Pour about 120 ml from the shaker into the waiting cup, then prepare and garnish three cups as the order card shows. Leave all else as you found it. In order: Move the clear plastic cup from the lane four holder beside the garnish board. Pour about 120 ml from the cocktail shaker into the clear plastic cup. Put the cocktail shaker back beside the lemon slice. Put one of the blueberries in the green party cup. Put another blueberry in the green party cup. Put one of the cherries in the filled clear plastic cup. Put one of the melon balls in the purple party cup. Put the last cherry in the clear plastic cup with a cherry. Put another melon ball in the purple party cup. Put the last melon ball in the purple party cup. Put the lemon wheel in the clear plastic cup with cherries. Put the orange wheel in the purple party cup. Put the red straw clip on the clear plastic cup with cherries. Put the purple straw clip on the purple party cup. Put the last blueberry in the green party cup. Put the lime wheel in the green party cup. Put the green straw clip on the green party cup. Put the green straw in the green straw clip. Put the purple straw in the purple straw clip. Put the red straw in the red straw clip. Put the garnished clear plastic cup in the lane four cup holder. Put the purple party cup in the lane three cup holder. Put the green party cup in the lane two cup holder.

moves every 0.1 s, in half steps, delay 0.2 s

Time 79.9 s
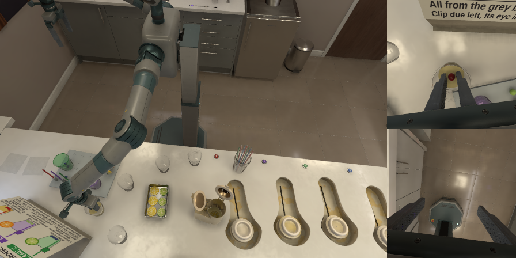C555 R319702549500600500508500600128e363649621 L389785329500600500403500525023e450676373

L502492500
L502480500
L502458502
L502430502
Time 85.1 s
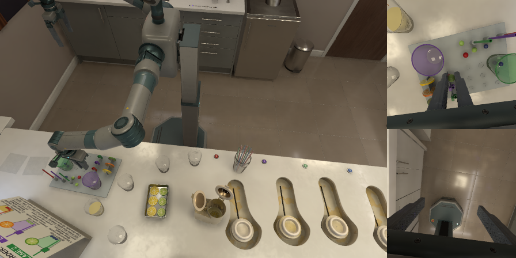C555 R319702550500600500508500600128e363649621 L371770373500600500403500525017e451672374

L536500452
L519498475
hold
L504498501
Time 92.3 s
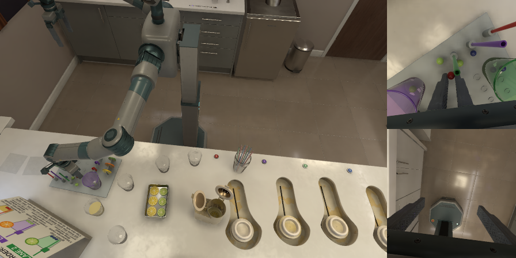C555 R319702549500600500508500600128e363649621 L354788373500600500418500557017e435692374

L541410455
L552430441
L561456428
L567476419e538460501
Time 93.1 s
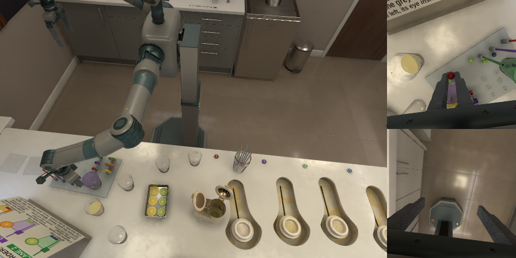C555 R319702549500600500508500600128e363649621 L372770350500600500418500557017e450674373

L574504413
L568506424
L550506444
L534502464
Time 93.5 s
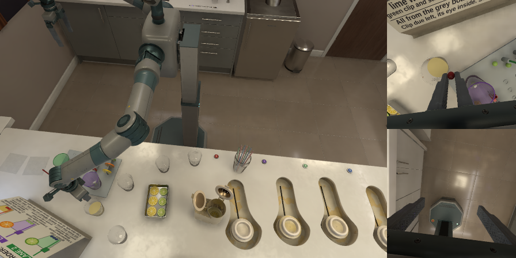C555 R319702550500600500508500600128e363649621 L385771334500600500418500557017e454671374

L518498483
hold
hold
L504498501
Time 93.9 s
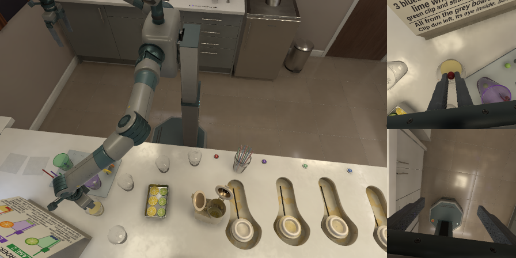C555 R319702550500600500508500600128e363649621 L389771329500600500418500557017e454671374

hold
L502500500
L502508502
L502522502
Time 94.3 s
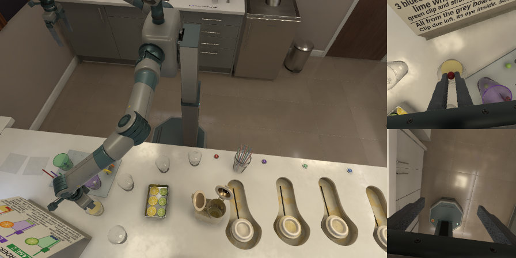C555 R319702550500600500508500600128e363649621 L389772329500600500418500557017e454671374

L502544502
L502560502
L502558502
L504544501
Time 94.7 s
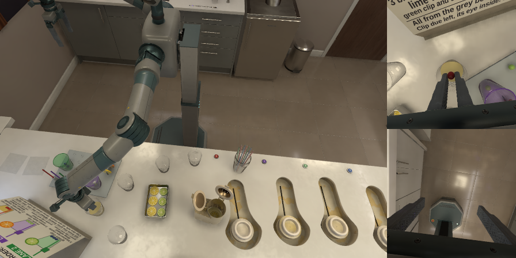C555 R319702550500600500508500600128e363649621 L389779329500600500418500557017e452674373

L504522503
L504506503
hold
hold
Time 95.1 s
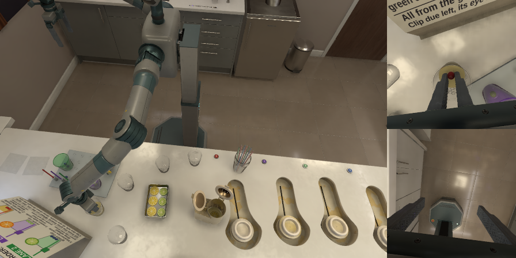C555 R319702549500600500508500600128e363649621 L389785329500600500418500557017e450676373

hold
L502498502500500500506
hold
hold
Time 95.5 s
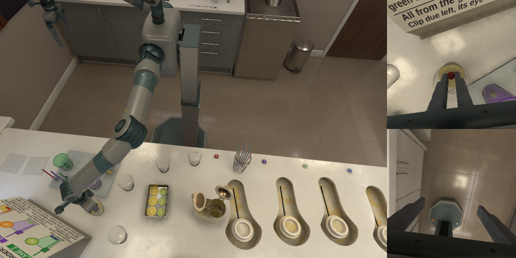C555 R319702550500600500508500600128e363649621 L389785329500600500418500557017e450676373

hold
L502494502
L502484502
L502470500
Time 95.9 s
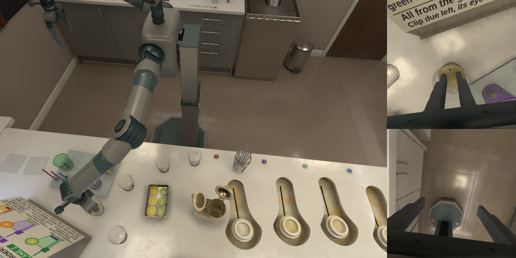C555 R319702550500600500508500600128e363649621 L389785329500600500418500557023e450676373

L502444500
L499424506
L476428530498500502500
L452448556495500503500
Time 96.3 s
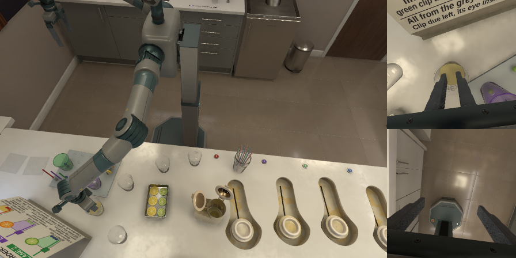C555 R319702549500600500508500600128e363649621 L388777329500600500418500557023e453673373

L427470580495500503500
L415484589495500505503
L413492593495500505500
L415496591495500505503
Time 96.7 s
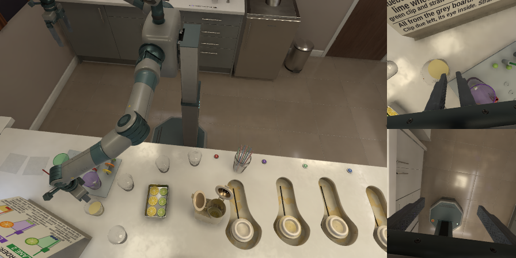C555 R319702550500600500508500600128e363649621 L377770341498600497418500557024e452671374

L419504590495500505500
L420516586495500505500
L425534583495500505500
L428548578495500505500
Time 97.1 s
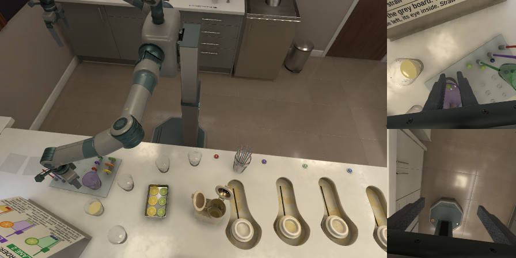C555 R319702550500600500508500600128e363649621 L362771357495600493418500557027e446678373

L436560569495500505500
L445560561495500505503
L461548545495500503500
L475532532
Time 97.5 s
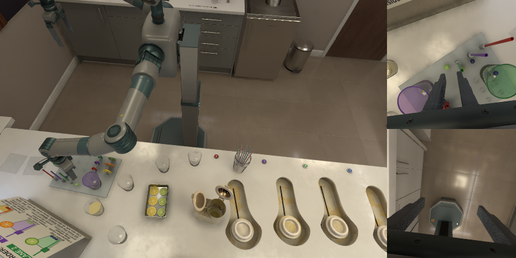C555 R318702550500600500508500600128e363649621 L349781369493599490418500557030e436690373

L489514516498500502500
hold
L502498502
hold
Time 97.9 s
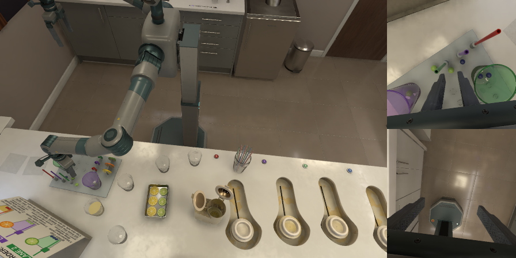C555 R319702550500600500508500600128e363649621 L346785373492599488418500557030e433694374

hold
hold
hold
L502506500500500500497
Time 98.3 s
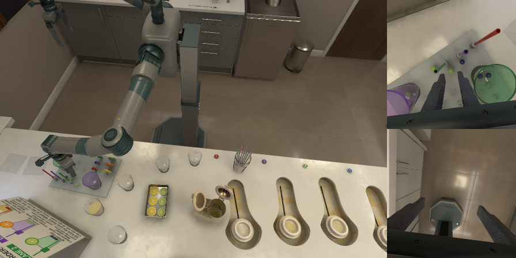C555 R319702550500600500508500600128e363649621 L346785373492599488418500557030e433694374

L502518500
L500534498
L500544498
L500540498
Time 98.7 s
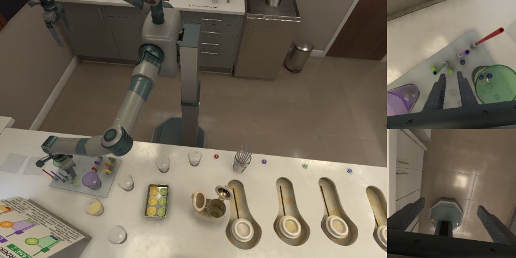C555 R319702550500600500508500600128e363649621 L346789373492599488418500557027e432696374

L500530498
L502516498500500502497
hold
hold
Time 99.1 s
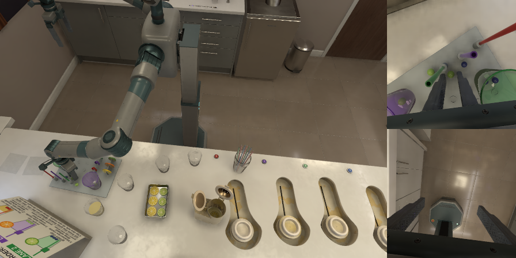C555 R319702549500600500508500600128e363649621 L345795372492599489418500557024e431698375

L502496502500500500497
hold
L502496502500500500497
L502498502
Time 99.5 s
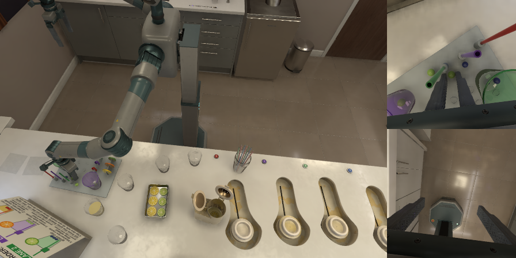C555 R319702550500600500508500600128e363649621 L345795372492599489418500557021e431698375

L502498502500500500497
hold
L502496502
L504488503
